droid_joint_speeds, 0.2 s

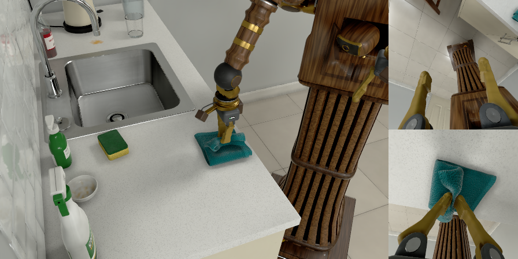R joints 127 -4 -14 99 28 -31 17, 479 -298 970, 0 0 -100, -73 -68 0, 6. L joints 122 25 74 105 117 82 -106, 414 70 1166, 0 0 -100, 0 -100 0, 100. Torso joints 487. Camera 1229 -46 1677, -69 -32 -65, -42 91 0

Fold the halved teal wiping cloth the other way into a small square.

[0.02, 0.14, 0.00, 0.16, -0.02, 0.16, -0.13, 0.95, 0.00, 0.00, 0.00, 0.00, 0.00, 0.00, 0.00, 0.00, 0.000]
